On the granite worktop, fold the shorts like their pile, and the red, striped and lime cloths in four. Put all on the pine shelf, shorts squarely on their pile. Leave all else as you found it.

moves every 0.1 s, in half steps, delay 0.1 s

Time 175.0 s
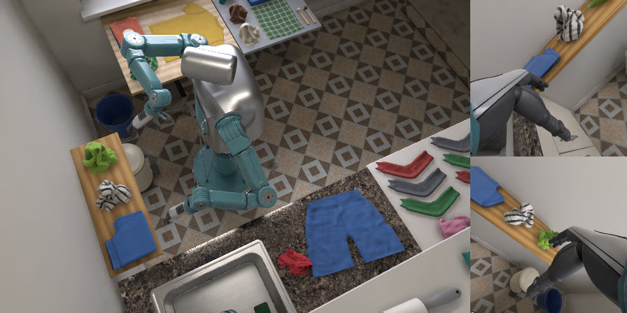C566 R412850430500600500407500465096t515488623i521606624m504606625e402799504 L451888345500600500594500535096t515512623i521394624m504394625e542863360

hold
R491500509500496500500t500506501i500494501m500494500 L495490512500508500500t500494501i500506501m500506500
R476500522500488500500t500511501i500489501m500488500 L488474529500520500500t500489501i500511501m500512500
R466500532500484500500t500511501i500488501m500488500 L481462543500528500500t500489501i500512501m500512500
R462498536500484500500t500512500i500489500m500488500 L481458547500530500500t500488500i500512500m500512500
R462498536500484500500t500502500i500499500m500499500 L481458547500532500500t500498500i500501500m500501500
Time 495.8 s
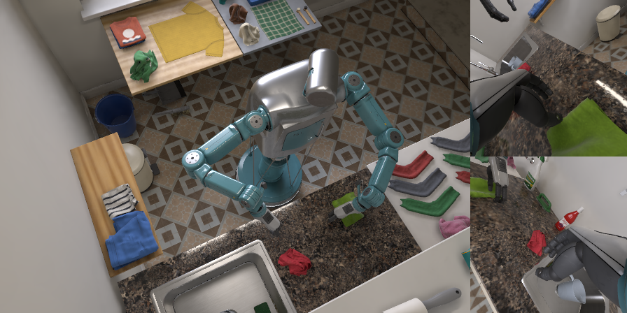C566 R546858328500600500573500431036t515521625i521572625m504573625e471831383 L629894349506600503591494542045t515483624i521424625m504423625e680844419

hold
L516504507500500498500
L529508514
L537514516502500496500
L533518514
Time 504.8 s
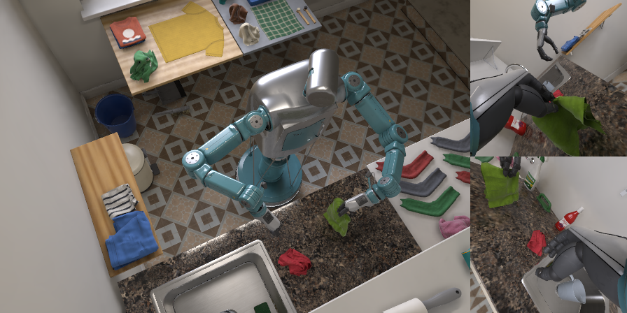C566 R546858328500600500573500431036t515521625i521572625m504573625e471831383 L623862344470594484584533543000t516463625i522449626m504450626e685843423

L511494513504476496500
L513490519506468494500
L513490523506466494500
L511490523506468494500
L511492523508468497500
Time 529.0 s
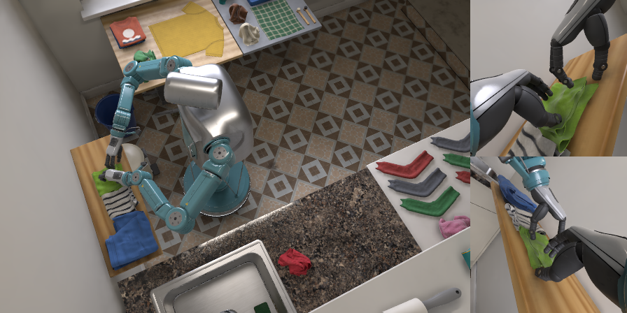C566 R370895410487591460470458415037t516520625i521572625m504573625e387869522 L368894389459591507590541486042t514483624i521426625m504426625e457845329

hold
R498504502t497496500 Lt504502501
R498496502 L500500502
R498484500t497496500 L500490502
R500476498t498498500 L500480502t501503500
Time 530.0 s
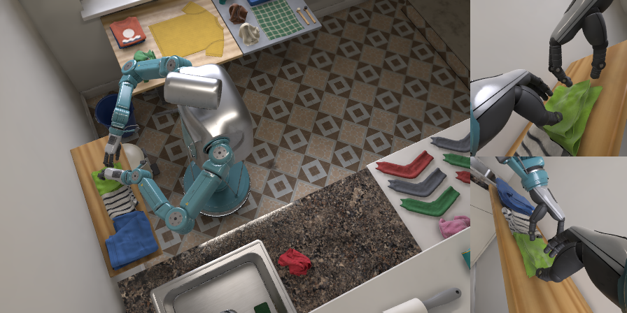C566 R369890410486591460470458414037t514521624i521572625m504573625e385867522 L368890389459591507590542486040t516481624i521426625m504426625e457842328

hold
R500488506504502500500 L502486496e500482496
R497464520508508499500 L507456486498498496500
R494444534512514495500 L512434477498496494500
R491440545514516495500 L516432471499494492500
R488446553515516493500 L520440467499492490500
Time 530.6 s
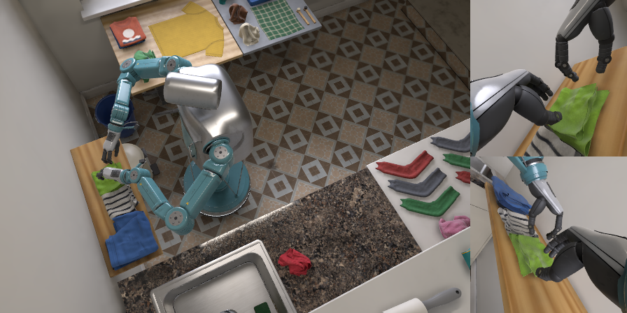C566 R368882415486593467463464414036t515521624i521572625m504573625e383861524 L370881386461592505591539487040t515480625i521426625m504426625e460833325

R484454561515518491500 L524450468499488488500
R482462567515518491500 L530460468501486488500e525458488
R481468571513516493500 L532466468501488490500e529462488
R479470575511514493500 L534470468499490490500
R479472575511512493500 L534472470499492490500
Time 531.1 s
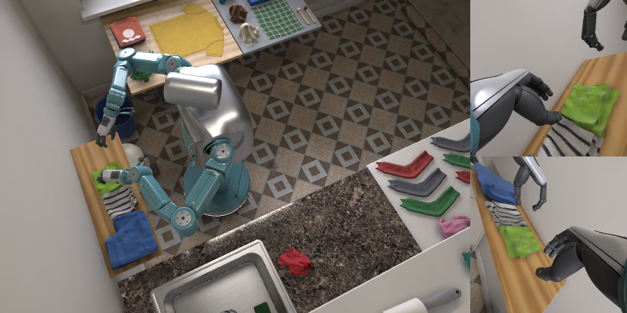C566 R364871432488597480449477417036t515521624i521572625m504573625e383851534 L378869377470595502595531497040t515480625i521426625m504426625e467822322

R479474575511512493500 L534474470501492492500
R479474575508512495500 L532474468500492494500
R479476577508510495500 L534476470501492492500
R477476577508510495500 L534476470499494492500
R477476577508510495500 L534476470498494494500
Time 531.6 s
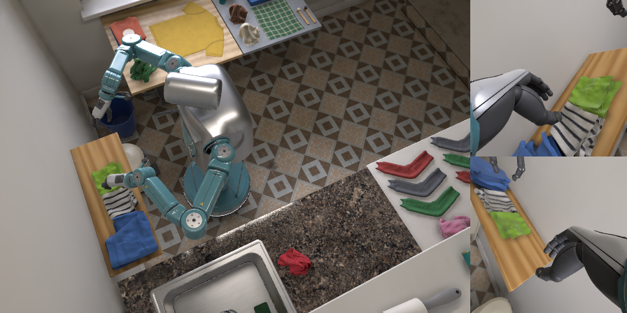C566 R359865452492599488440486422036t515521624i521572625m504573625e389842547 L387863370476597500597524504040t515480625i521426625m504426625e476818319

R477476575508510495500 L534476468500494494500
R479476575508510495500 L536476468500492494500
R479476577508510497500 L534476470500492494500
R482482563506508496500 L528482476500494494500
R490490533 L515490487
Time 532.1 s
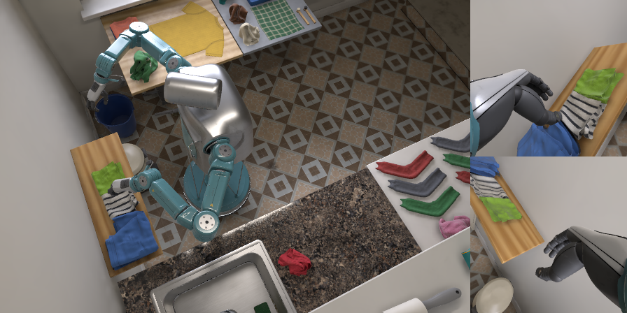C566 R353858472495600496432494427036t515521624i521572625m504573625e397834557 L396856362481598499598519509040t515480625i521426625m504426625e486817317

hold
hold
hold
hold
R500500500 B500501503
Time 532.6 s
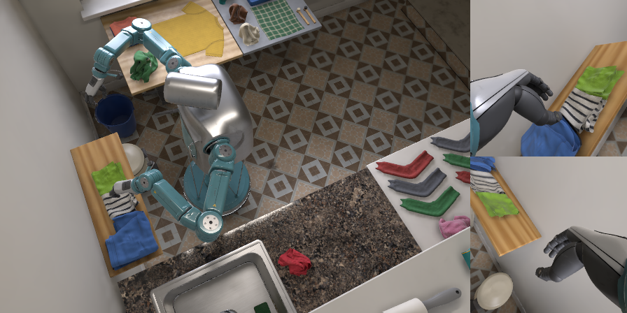C566 R353858475496600496432495427036t515521624i521572625m504573625e398834557 L397856361482598499598518510040t515480625i521426625m504426625e487817317

B499503509
B498505516
B497507523
B497509530
B496511536
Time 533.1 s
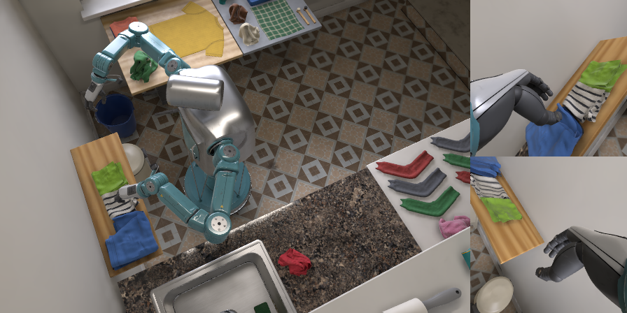C566 R354858463496600496437495423036t515521624i521572625m504573625e393834549 L406856353482598497597518517040t515480625i521426625m504426625e498816315

B496512542
B495514548
B494516554
B493517559
B493518563
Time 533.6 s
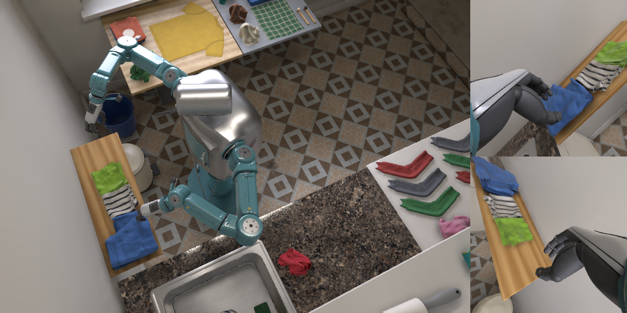C566 R360858432497600496453495412036t515521624i521572625m504573625e383834524 L432856333483598494592518535040t515480625i521426625m504426625e530817314

B492520568
B492521572
B491522575
B491523578
B490524581
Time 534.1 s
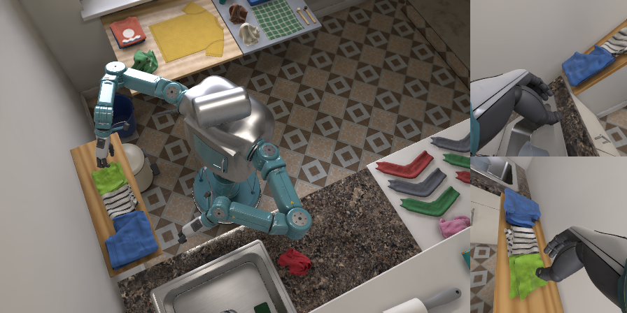C566 R380858390499600495478495402036t515521624i521572625m504573625e377834485 L476856315485598490579518558040t515480625i521426625m504426625e576817323

B490524582
B490524583
B490524584
B490524584
B490524584
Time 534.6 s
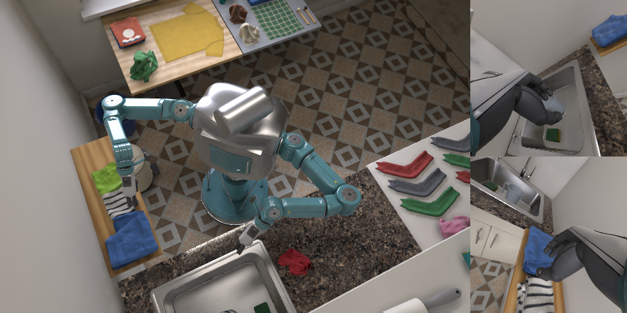C566 R412858355500600495507495400036t515521624i521572625m504573625e381834449 L525856310489598486559518578040t515480625i521426625m504426625e614817343

B490524583
B490524581
B491523578
B491522575
B492521572
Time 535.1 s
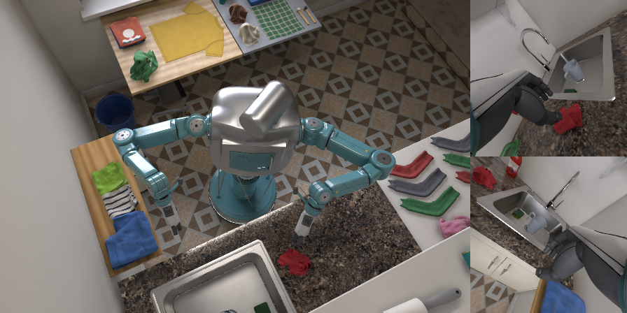C566 R456858328502600495537495407036t515521624i521572625m504573625e398834408 L578856320493598483533518593040t515480625i521426625m504426625e652817379

B492520569
B493519565
B493518560
B494516555
B495514549
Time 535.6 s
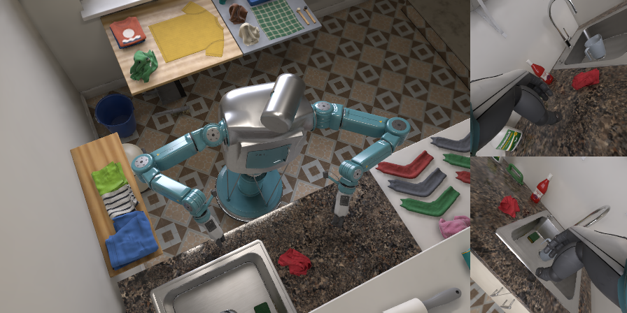C566 R496858317503600496559495419036t515521624i521572625m504573625e421834379 L616856339498598482509518598040t515480625i521426625m504426625e674817416

B495513543
B496511537
B497509531
B498507524
B498505517
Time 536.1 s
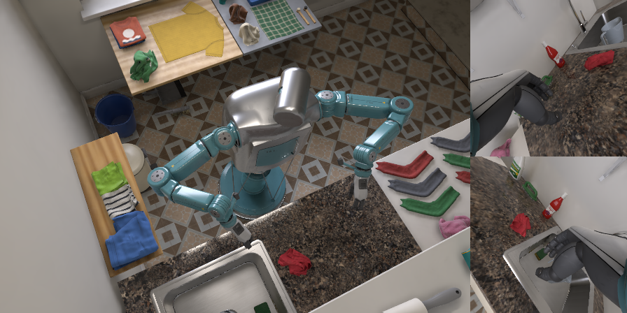C566 R521858316503600496570495429036t515521624i521572625m504573625e440834364 L637856356500598482494518598040t515480625i521426625m504426625e684817443

B499503510
hold
hold
R502504498t500501500i500499500
R518516493498494498500
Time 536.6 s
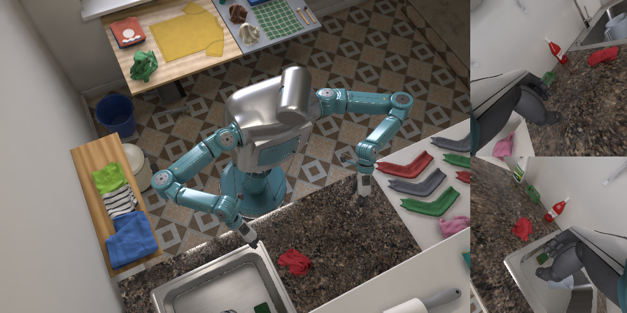C566 R524858315503600496571495430036t515521624i521572625m504573625e442834362 L639856357501598482492518598040t515480625i521426625m504426625e684817446

R537530486496490494500t501512498i499492499m500496499
R547538481495488492500t500502500i500498500m500498500
R547540481493486491500t501508499i500495499m500497500
R547540483493486491500t500497501i500502501
R547540483495486492500i500502500
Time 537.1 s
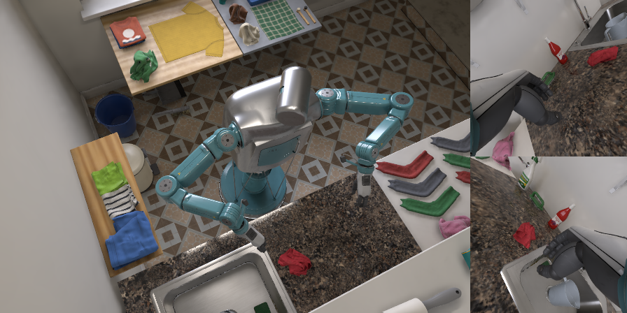C566 R535867311510599492578487439024t516529624i521567625m504569625e447840358 L639856358501598482492518598040t515480625i521426625m504426625e684816446

R547540481495486492500
R545542481493484491500
R545540483493486491500
R545540483495488492500
R547540481496490494500
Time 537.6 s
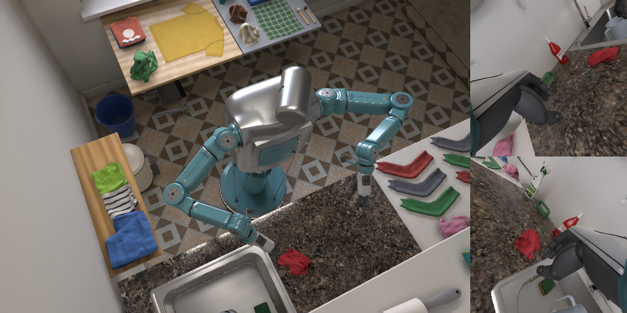C566 R548877306519598489584478450029t515525625i521569625m504569625e454849354 L639856358501598482492518598040t515480625i521426625m504426625e684816446

R547540481496490494500
R547540481496492494500
R545540481497490492500
R541544483495488492500
R537548484495488492500
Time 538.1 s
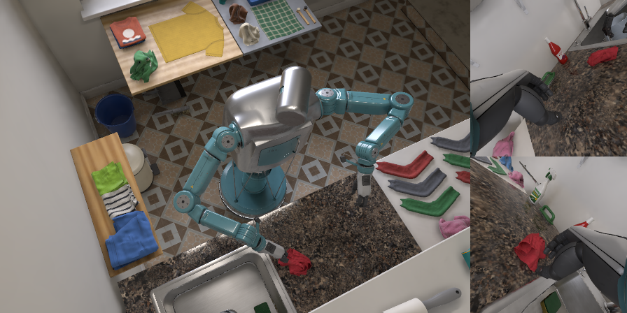C566 R560888301526596488587472459029t515525625i521569625m504569625e464857350 L639856358501598482492518598040t515480625i521426625m504426625e684816446

R529554488
R521556491
R510538497
hold
hold
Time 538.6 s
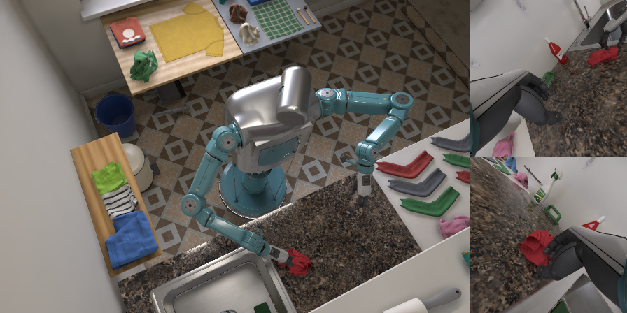C566 R565898300528595488587469462029t515525625i521569625m504569625e468862351 L639856357501598482492518598040t515480625i521426625m504426625e684816446

hold
hold
R498504500
R494510502
R494512502
R496510502
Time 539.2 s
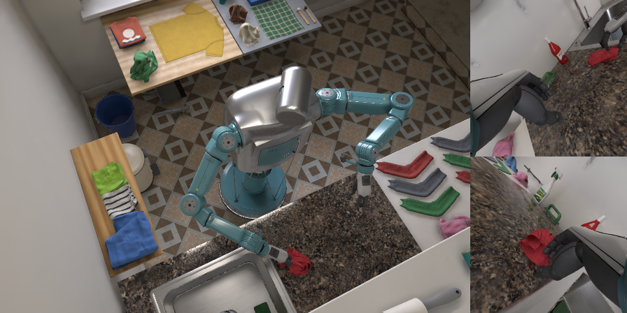C566 R564900300528595488587469462029t515525625i521569625m504569625e467862351 L639856358501598482492518598040t515480625i521426625m504426625e684817446

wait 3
R500502500
hold
hold
R502502500t500504499i500498500m500498500
R504502498t500506500i500496500m500496500
R506502498m500495500
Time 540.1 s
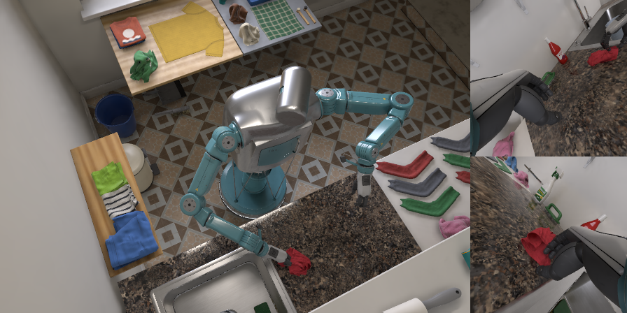C566 R564901300528595488587469462026t515527624i521568625m504568625e468863351 L639856358501598482492518598040t515480625i521426625m504426625e684817446

R506500496t500504500i500496500m500495500
R506500496t500504500i500496500m500495500
R506500496t500504500i500496500m500495500
R506500496t500504500i500496500m500495500
R506502496t499504500i500496500m500495500
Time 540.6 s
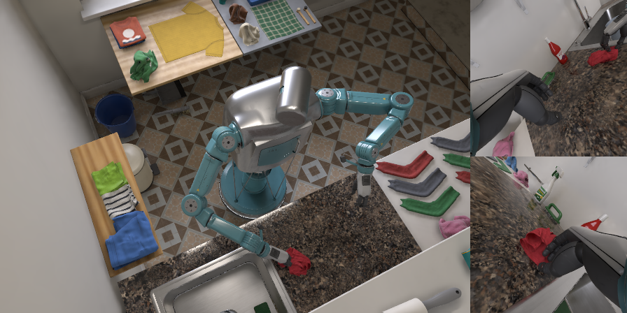C566 R565901299528595488587469462012t516534625i521562625m504560625e469863351 L639856358501598482492518598040t515480625i521426625m504426625e684816446

R506502498t499505500i500496500m500495500
R506502498t500505500i500496500m500495500
R506502496t500505500i500496500m500495500
Rt500505500i500495500m500495500
Rt500506500i500495500m500495500
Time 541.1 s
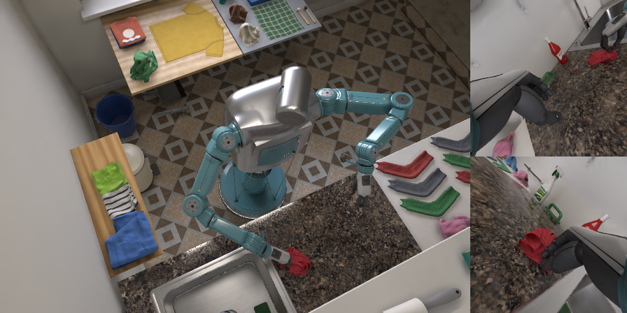C566 R567902298528595488587469462000t515541625i521556625m504552625e471864350 L639856358501598482492518598040t515480625i521426625m504426625e684816446

R502502500i500495500m500495500
Rt500505499i500494499
Ri500493498
R500504502t502519492i498487494m501493496
Rt505536480i497476487m502488492
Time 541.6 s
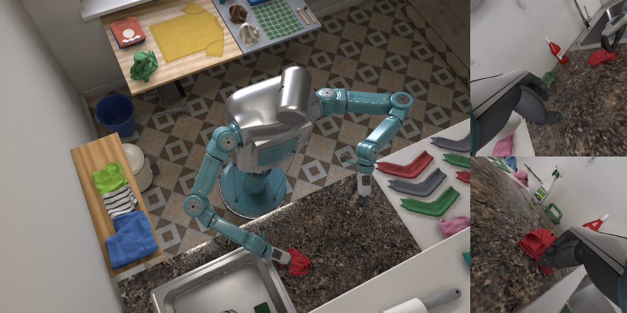C566 R567902298528595488587469462000t515543625i522551626m504548626e471864350 L639856358501598482492518598040t515480625i521426625m504426625e684816446

R498502500t508547468i496468480m502484489
Rt508544470
hold
Ri496471482
R502490500498500498500t508540472
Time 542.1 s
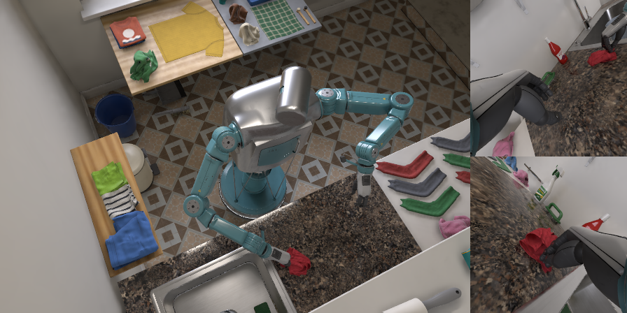C566 R567902299528595488587469462000t514550623i522549625m504546624e471864350 L639856358501598482492518598040t515480625i521426625m504426625e684816446

R502472500498500496500
R502458502498500496500
R502452502498500496500
R504452502498500496500
R506452502496504494500t501493502i499502501m500503501
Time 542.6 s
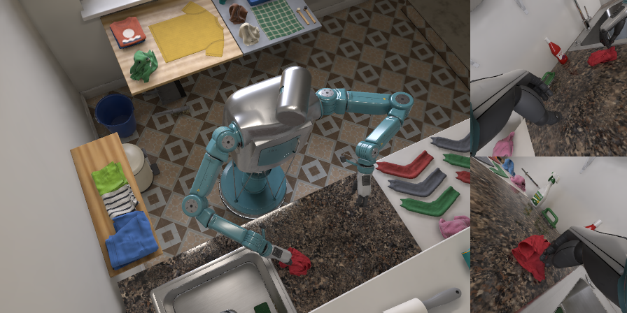C566 R568892299531594486586466462000t514550623i522549625m504546624e470861349 L639856358501598482492518598040t515480625i521426625m504426625e684816446

R508454505497508492500m500505501
R512456507497508492500
R514456507497508492500t501498500i499496498
R516458507496508494500t502506497i499491496m500501500
R512466505496506494500t502511495i499488495m500499499
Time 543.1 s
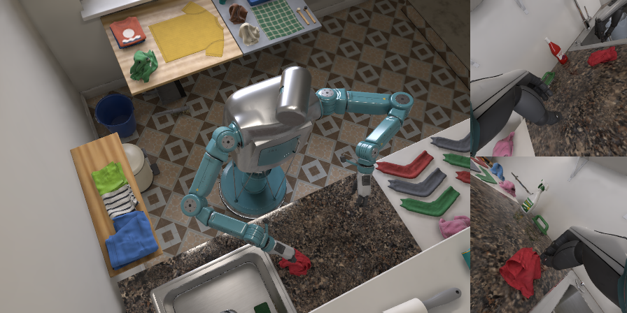C566 R571881300536591481581459457000t515547623i522553626m504547624e469861349 L639856358501598482492518598040t515480625i521426625m504426625e684816446

R506482502t502515492i499485493m500497498
Rt502509495i499489496m499499499
Rt500501499i498495499m499502501
Rt500497500i497500500m499503502
Rt500497500
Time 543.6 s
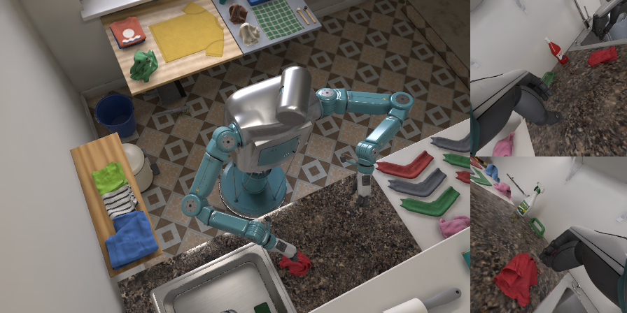C566 R572878300538590479579457457000t514547622i523552626m503547624e470861349 L639856358501598482492518598040t515480625i521426625m504426625e684816446

Rt500497500i500499499m500503501
Rt500500499m500503501
R502502500t501501499
hold
hold
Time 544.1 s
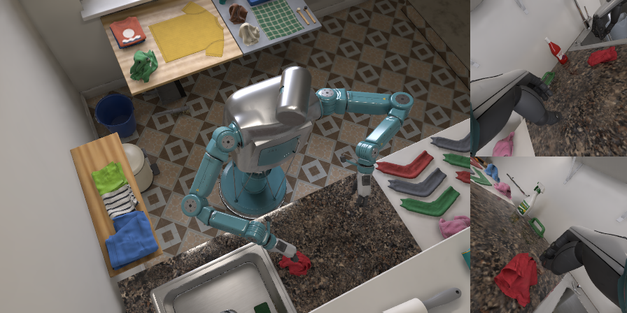C566 R572878300538590479579457457000t513542622i522549625m503551625e470861349 L639856358501598482492518598040t515480625i521426625m504426625e684816446

Rt501502500
Rm500499500
R498502500502500502500
R490510497505504508500t501496500i502508502m500503500
R483522491511510517500t501486501i501516503m499512501
R479528489513512521500t500480501i502523503m499514501
R479530489515512523500t500484500i501520501m501515500
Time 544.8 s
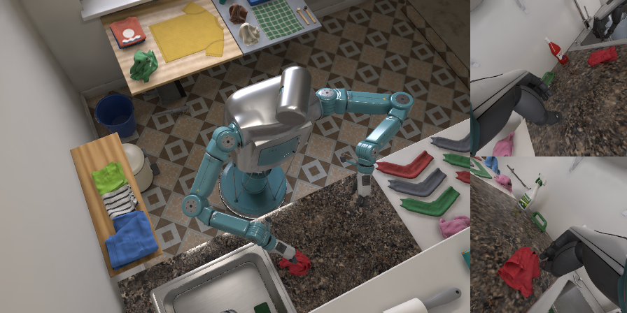C566 R568883299528595484581468450014t514531624i523560628m502560626e471860348 L639856358501598482492518598040t515480625i521426625m504426625e684816446

R483532489514514525500t500492500i499515499
R489532491516514525500t501498500i498507498
R494534494513510519500i499500498
R498538496509506513500i499497499
R500542496507506511500t501501501
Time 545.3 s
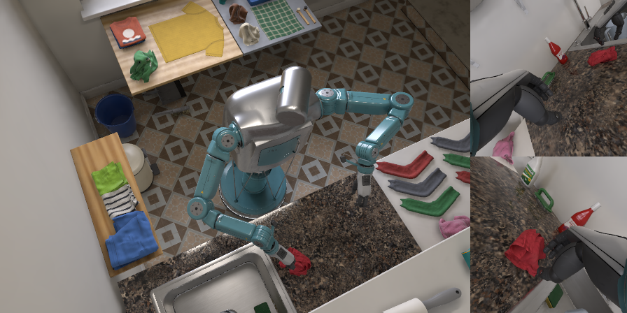C566 R565892298509599493579489440032t514523623i522571626m504570626e477859345 L639856358501598482492518598040t515480625i521426625m504426625e684816446

R500542496507506509500m500499500
R500542498504504506500
R500540500t501501500i499499499
R500524500
hold
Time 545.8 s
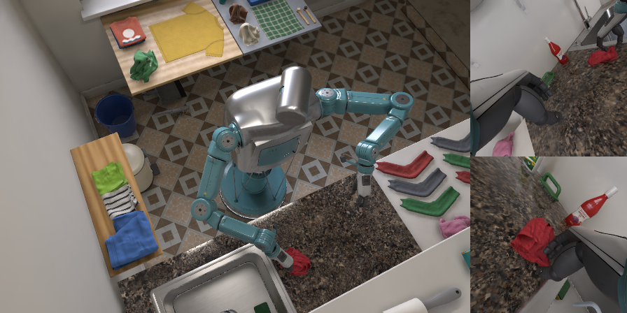C566 R565901297504600496578494438030t515524624i521569625m504569626e479862346 L639856358501598482492518598040t515480625i521426625m504426625e684816446

R500500500
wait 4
R500504500
R500506500
R500508500
R500508500
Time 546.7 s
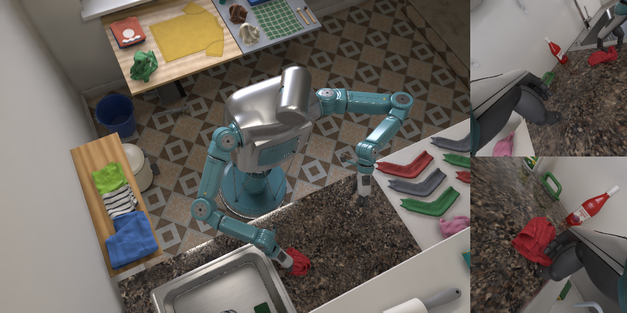C566 R565902297504600496578494438030t515524624i521569625m504569626e479863346 L639856358501598482492518598040t515480625i521426625m504426625e684816446

R500508500i501500500
hold
hold
hold
hold
Rt500501501
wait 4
R502508498t500507499i500496500m500494499
hold
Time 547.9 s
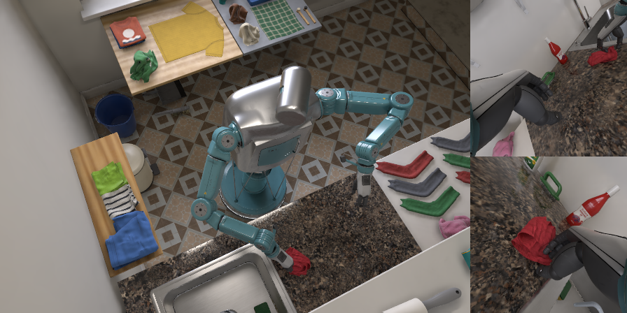C566 R565902297504600496578494437029t515525625i522569625m504568626e480863346 L639856358501598482492518598040t515480625i521426625m504426625e684817446

R504506498i500496500m500495500
R504506498t500505500i500496500m500496500
R504506496t500504500i500496500m500496500
Rt500504500i500496500m500495500
R504506498t500506500i500495500m500495500
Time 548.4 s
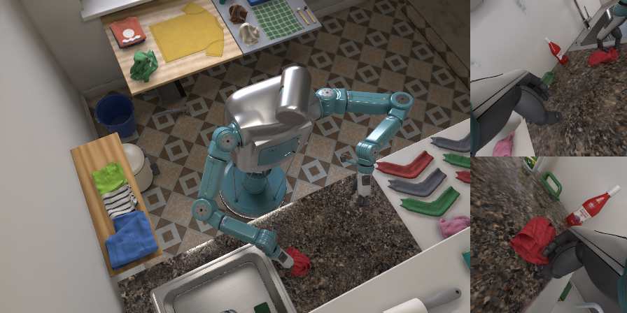C566 R566902297504600496578494437016t515530625i522562625m504561625e480863346 L639856358501598482492518598040t515480625i521426625m504426625e684816446

R504506498t500506500i500495500m500495500
R504506496t500506500i500495500m500495500
R504508496t500507499i500495500m500495500
R504508498t500507499i500495500m500495500
R504508498t500507499i499495500m500495500
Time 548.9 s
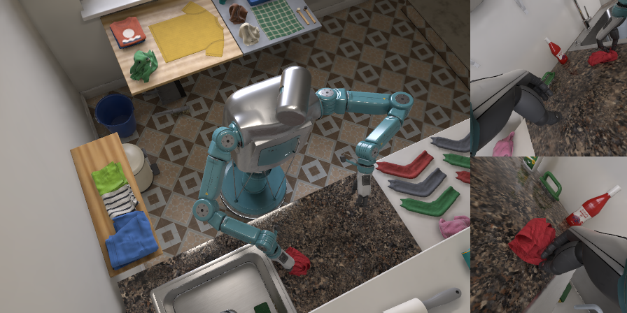C566 R567902296504600496578494437003t515536625i522555626m504553625e481863346 L639856358501598482492518598040t515480625i521426625m504426625e684816446

R504506498i499494500m501495500
R504508498t500507500i500494499
R504508498t501506499i500497499m500498499
Rt503523491i498486494m501491495
Rt506540478i497476487m501484491
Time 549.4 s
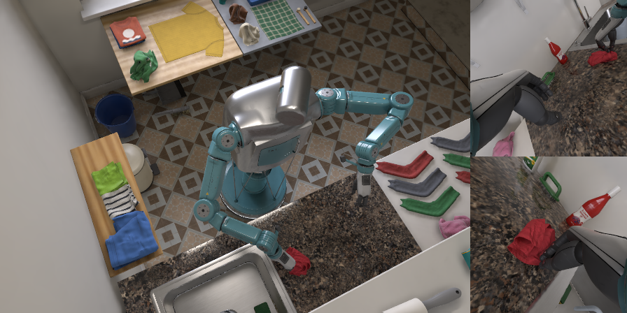C566 R568902296505600496578494437000t514538626i521549625m504550627e482863345 L639856358501598482492518598040t515480625i521426625m504426625e684816446

Rt509550467i497468480m502480488
R498508498
hold
hold
hold
R498496500500500500500t508549468
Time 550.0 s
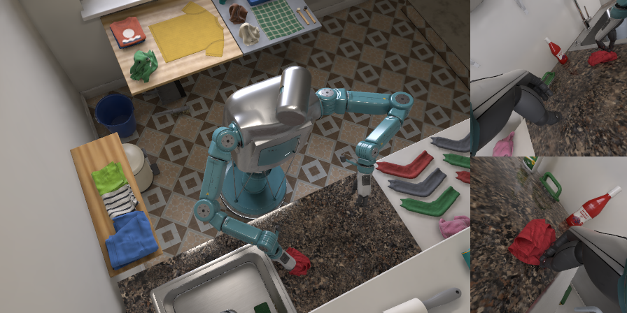C566 R568902296505600496578494438000t515540625i521547624m504547626e483863345 L639856358501598482492518598040t515480625i521426625m504426625e684816446

R500486500498500498500
R500476500
R502470502496500496500
R502470500
R502474500498500498500
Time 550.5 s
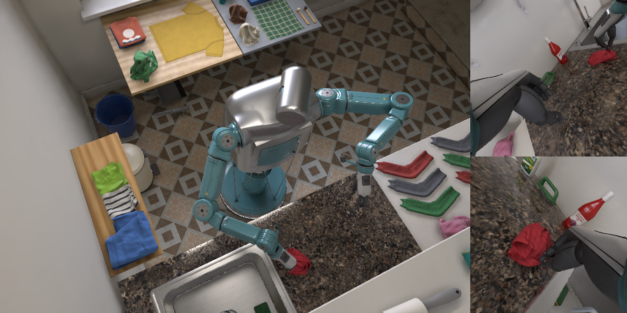C566 R568897296507600494578491438000t514541625i521546624m503548626e481862345 L639856358501598482492518598040t515480625i521426625m504426625e684816446

R500482500
hold
hold
hold
R502480500491500489500
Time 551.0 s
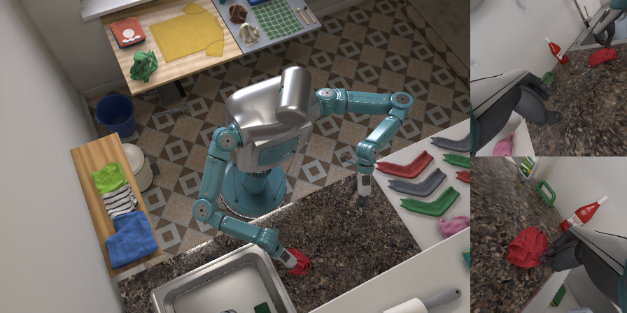C566 R568894296507600494578490438000t514541625i521546624m503548626e481861345 L639856358501598482492518598040t515480625i521426625m504426625e684816446

R504458502481502479500
R506442504478502472500
R508436507478504472500
R512430507478504474500
R515428511480506475500
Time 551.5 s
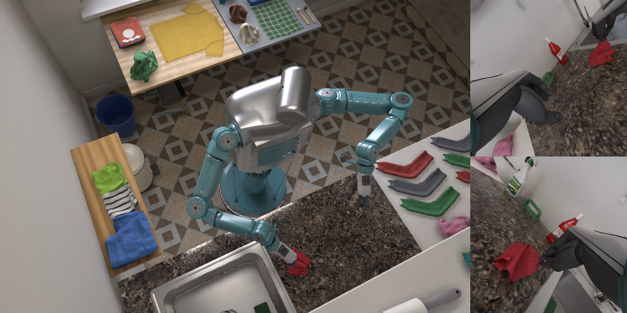C566 R571880296528593476571463440000t514541625i521546624m503548626e474862348 L639856358501598482492518598040t515480625i521426625m504426625e684817446

R519424513480508477500
R521424513481510481500
R525422514483510483500
R527422516485510483500
R527422516485510485500e535500488
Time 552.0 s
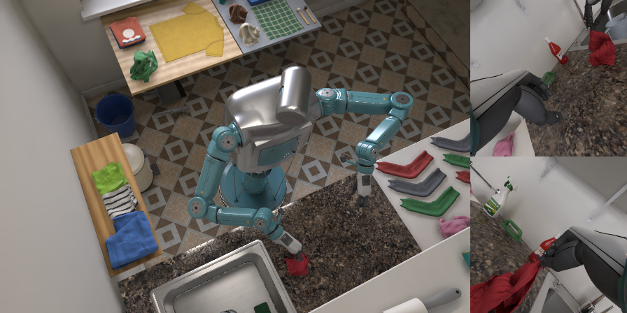C566 R577859299541582459558442442000t514541625i521546624m503548626e478865348 L639856358501598482492518598040t515480625i521426625m504426625e684816446

R527422516485510485500e539494485
R529422518487510489500
R527422518491512491500
R525420518492512493500
R525420518492510495500
